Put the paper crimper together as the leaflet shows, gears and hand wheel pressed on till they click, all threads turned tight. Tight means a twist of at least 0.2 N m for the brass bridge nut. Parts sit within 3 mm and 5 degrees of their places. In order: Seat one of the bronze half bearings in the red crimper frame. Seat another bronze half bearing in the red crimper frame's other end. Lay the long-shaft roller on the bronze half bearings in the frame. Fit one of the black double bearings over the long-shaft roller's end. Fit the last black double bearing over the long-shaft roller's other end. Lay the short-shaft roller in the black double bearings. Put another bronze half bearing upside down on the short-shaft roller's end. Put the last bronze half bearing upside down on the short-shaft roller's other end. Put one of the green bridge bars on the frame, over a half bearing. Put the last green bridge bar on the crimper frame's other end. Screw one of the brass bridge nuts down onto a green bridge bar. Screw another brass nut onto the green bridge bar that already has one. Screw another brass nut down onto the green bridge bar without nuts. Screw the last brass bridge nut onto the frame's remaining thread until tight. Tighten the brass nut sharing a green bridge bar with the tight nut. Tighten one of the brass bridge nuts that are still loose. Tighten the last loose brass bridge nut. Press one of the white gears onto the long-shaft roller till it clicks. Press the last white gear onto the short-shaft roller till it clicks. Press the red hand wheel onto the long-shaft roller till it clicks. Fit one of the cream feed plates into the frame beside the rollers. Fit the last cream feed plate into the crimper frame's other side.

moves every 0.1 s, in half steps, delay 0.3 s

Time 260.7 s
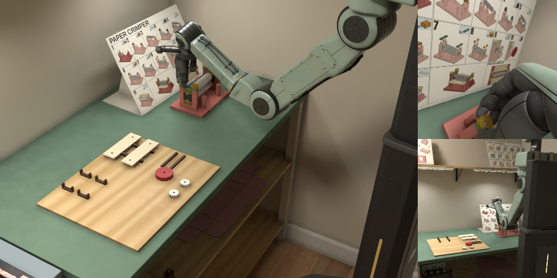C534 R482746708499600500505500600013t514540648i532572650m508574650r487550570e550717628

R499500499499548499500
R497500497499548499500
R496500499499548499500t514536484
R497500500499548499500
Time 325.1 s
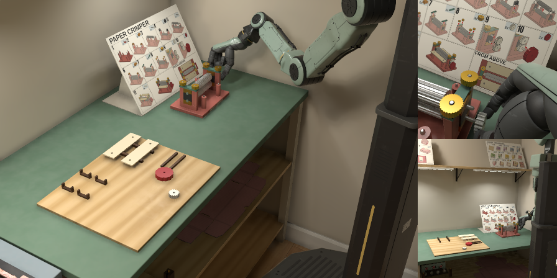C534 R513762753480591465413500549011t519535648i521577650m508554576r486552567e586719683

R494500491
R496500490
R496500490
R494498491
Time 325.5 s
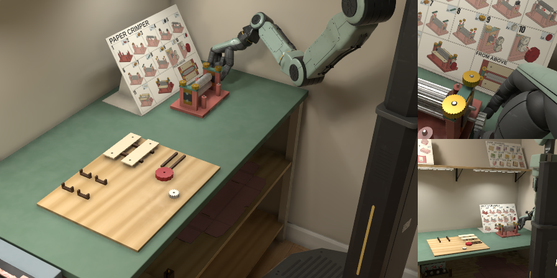C534 R513762752480591465413500549011t519535648i521577650m508554576r486552567e586720682

R494498491
R496498490
R496498490
R494500491
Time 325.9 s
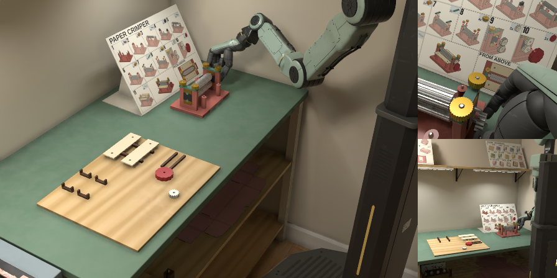C534 R511762750480591465413500549011t519535648i521577650m508554576r486552567e586721680

R496500493
hold
hold
Rt503517495i503483495
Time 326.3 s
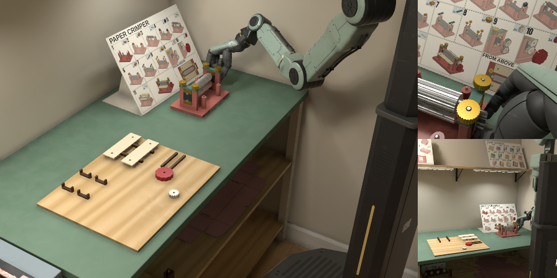C534 R511762748480592465413500550011t518536648i521577650m508554576r486552567e586722679

R500498497499500501500t501505499i501495499
Rt500499500i500501500
hold
R499500499t500499500
R499500499i500500499
Rt501497500i500503500
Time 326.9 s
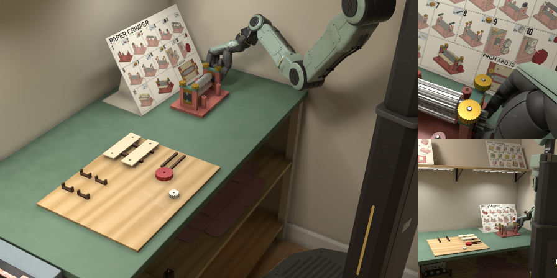C534 R511762748479591465413500550013t518534648i520579650m508554576r486552567e586722679

Rt501493500i499508500m500500502r500498504
Rt502492500i499507500m500498508r500497507
Rt501496500i499504500m500499510r500498509
R503498503m500499509r500499507
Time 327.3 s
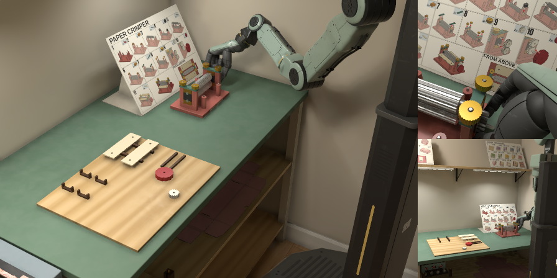C534 R510762748479591464413500550016t518532648i520580650m508554576r486551567e586722679

R511482520m500500506r500500505
R519460534t500501500i500498500m500500504r500500504
R516426529501500499500t500504500i500496500r500500502
R507398513t500501500i500498500
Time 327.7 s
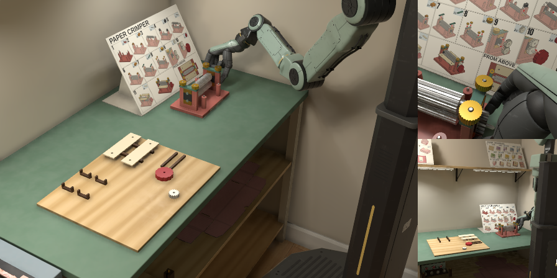C534 R511762748479591464413500549024t519526648i519586650m508552586r486549577e586721680

R500386492503498497500
R495390469506494494500i500501500
R487418438511492492500
R479448412519490490500
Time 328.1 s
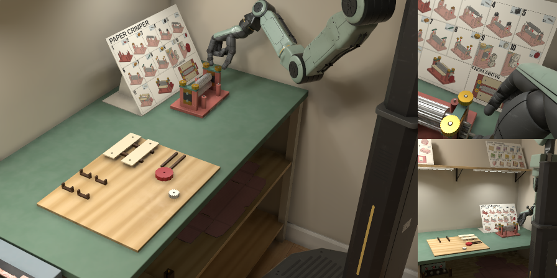C534 R514744753480592466413499550020t519529648i520584650m508552589r486549580e585717686

R475474391521486488500
R474488375523484486500
R474496369526484486500
R474500369527484488500
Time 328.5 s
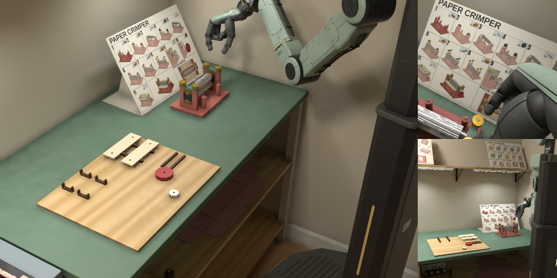C534 R512729742486595474411499546022t519528648i520585650m508552589r486549579e582719681

R475500371526486489500
R475502371526486489500
R477502378527486491500
R478502385526486492500
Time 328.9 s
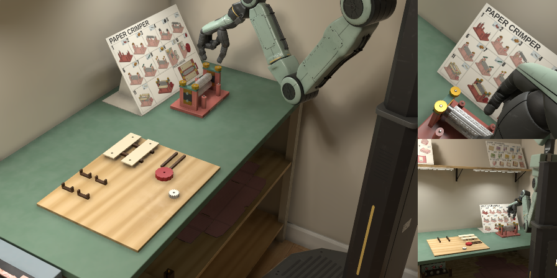C534 R506727712498600496406499535022t519528648i520585650m508552589r486549579e579730659

R481500391523486492500
R482500398521488493500
R482502403520488495500
R483502405521488496500
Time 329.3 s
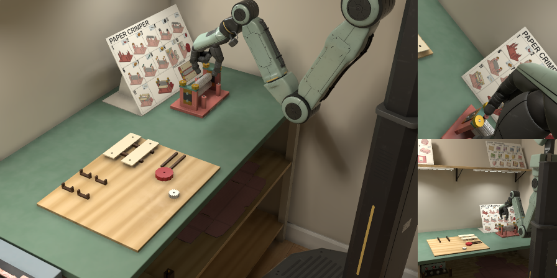C534 R502727686504599517403499525022t519528648i520585650m508552589r486549579e579734642

R483502405521490496500
R485502404521490496500
R483502405521488496500
R483506405521488496500
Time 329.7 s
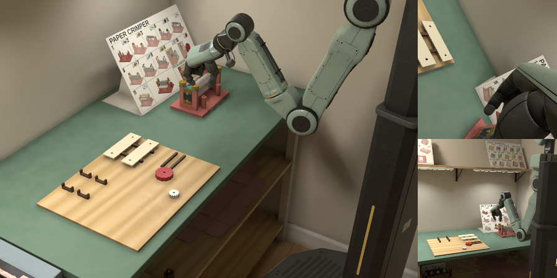C534 R498727665505594534401500517022t519528648i520585650m508552589r486549579e581736631

R485510406523490498500
R485514404521490499500
R483520396521488499500
R482532392524486499500
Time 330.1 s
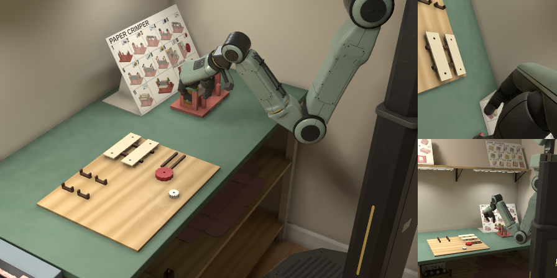C534 R494728645504586550400500509022t519528648i520585650m508552589r486549579e583737621

R481542388527486499500
R481552385528486500500
R482558387527486502500
R484562391524488502500
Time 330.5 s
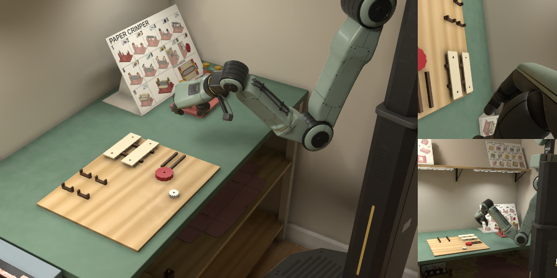C534 R491732625501577564400500501022t519528648i520585650m508552589r486549579e585737615

R483562394524488502500
R483560399523488503500
R486556408520488503500
R489546425516490502500
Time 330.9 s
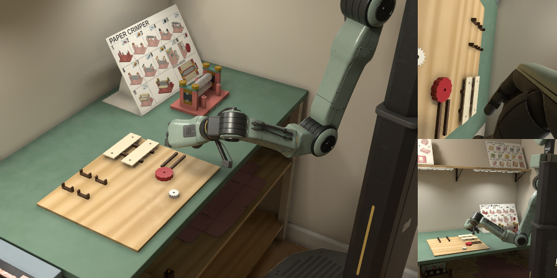C534 R486745598493559580400500491022t519528648i520585650m508552589r486549579e585735604

R491534445510492502500
R493520470504494501500
R497508489501498501500
hold
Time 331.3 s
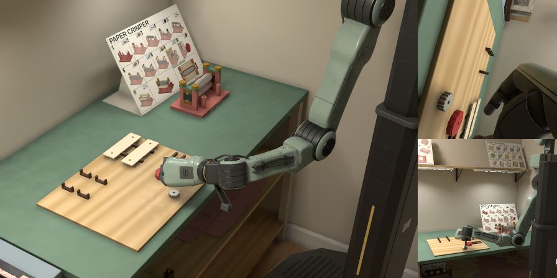C534 R483755579485545588401500483022t519528648i520585650m508552589r486549579e582732595

hold
hold
hold
hold
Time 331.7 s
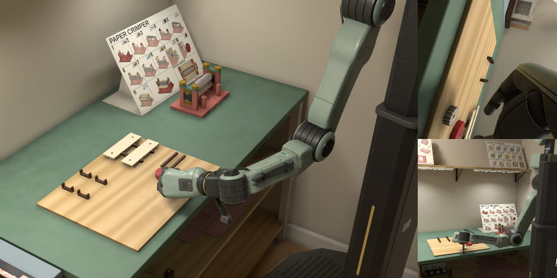C534 R482757576483544588402499482022t519528648i520585650m508552589r486549579e581732594

R500500503
hold
R501500501
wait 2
R499518504
R498536510
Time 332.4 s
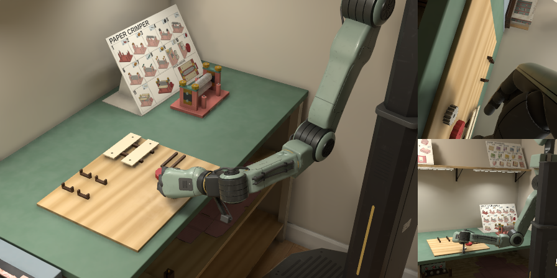C534 R482757577483544588402500482022t519528648i520585650m508552589r486549579e581732595

R497546511
R498548510t500501500i500498500
R500540506t500504500i500494500
R500530503t500508500i501491500
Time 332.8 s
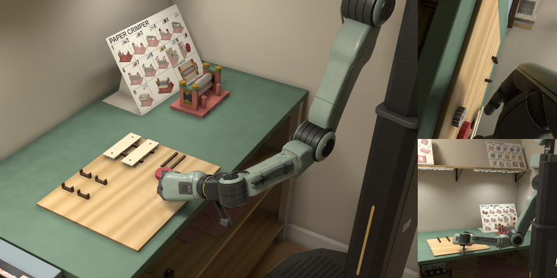C534 R482764578484544588402500482022t519528648i520585650m508552589r486549579e582732596

R500516500499500499500t500510500i501494500
Rt500503500i501494500
Ri501496499
Rt501506498i501489497m500500498r500500498
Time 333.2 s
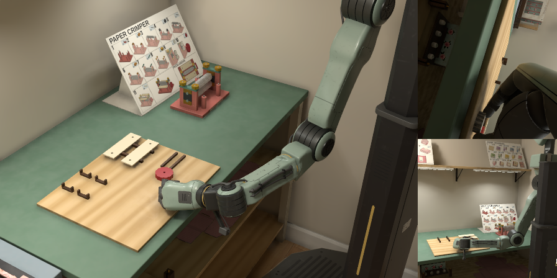C534 R482770579484544588402500482013t519533649i520578650m508552589r486549579e581732596

Rt502514496i502484495m500500496r500500496
Rt502516495i502484495
Rt502517495m500500496r500500496
Rt502516496i503484495m500500496r500500497
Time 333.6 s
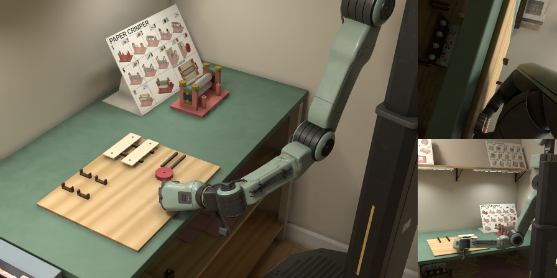C534 R482770579484544588402500482012t519533648i521576650m508552587r486549578e581732596

R500496500m500500496r500500497
R501474504m500500496r500501497
R501450513497500500500
R506440535492502500500i502484495m500500496r500501497
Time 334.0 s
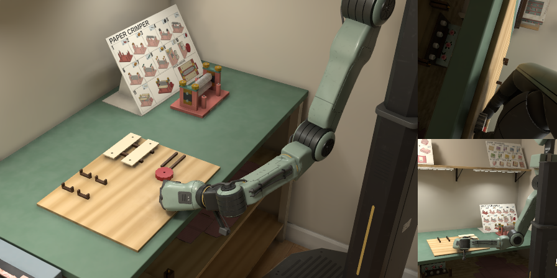C534 R482770579484544588402500482011t519534648i521576650m508552582r486549573e581732596

R510442560487504498500
R513446577482506498500m500501497r500501497
R514444587479508498500
R515442596479508498500
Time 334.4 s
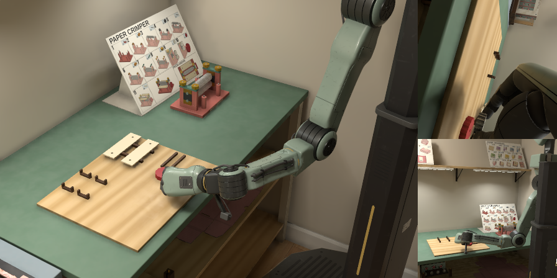C534 R483759586485550585401500483011t519534648i521576650m509553578r486550570e585735602

R518440602477508500500
R518440605476510501500
R518442608476510501500
R518450608476510501500
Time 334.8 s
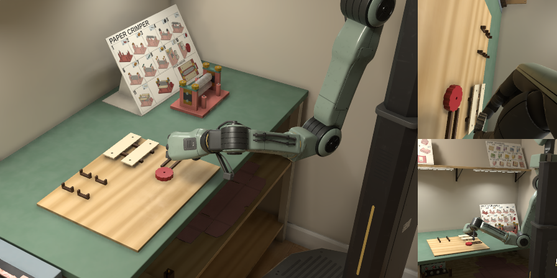C534 R487747606490565576401498488012t519534648i521576650m509554577r486551568e590738612

R517458606474510502500
R518468602476510504500
R518478597479508504500
R517484592480508502500
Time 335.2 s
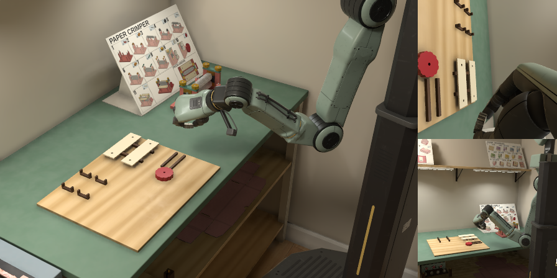C534 R491736630494579561400495496012t519534648i521576650m509554577r486551568e592739619

R515488591480508502500
R515494588482508504500
R515496588480510505500
R515498588480510505500
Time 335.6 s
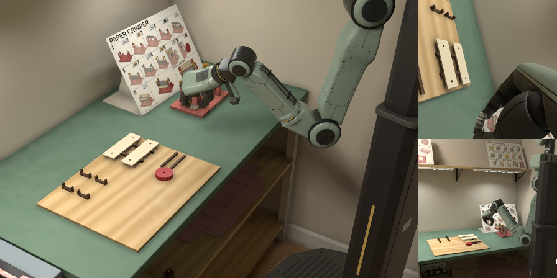C534 R495733650495588547400493502012t519534648i521576650m509554577r486551568e592739625

R515498588480508505500t503516496m500501499r500501499
R517498589480508505500
R518498594479510507500
R518500597479510507500
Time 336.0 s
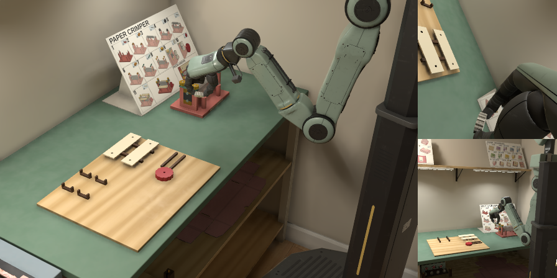C534 R498732669494594532401490510012t520534648i521576650m509554576r486551568e591739631

R519500601479510507500
R519498606477510508500
R521498611476512509500
R523500616474512511500
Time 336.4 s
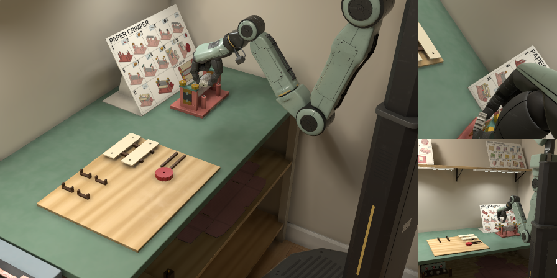C534 R502732690491598516403487519012t521534648i521576650m509554576r486552567e589737641

R525500621474512514500
R525500623474514514500
R525502623476514512500
R525504621476514512500
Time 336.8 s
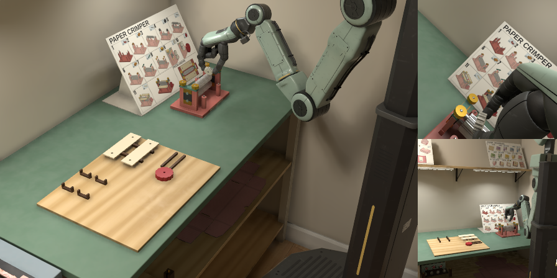C534 R507732714483598497406484530012t521534648i521576650m509554576r486552567e587733657

R525512618476514515500
R524532605480512514500
R518550588483512511500
R509570552490508507500
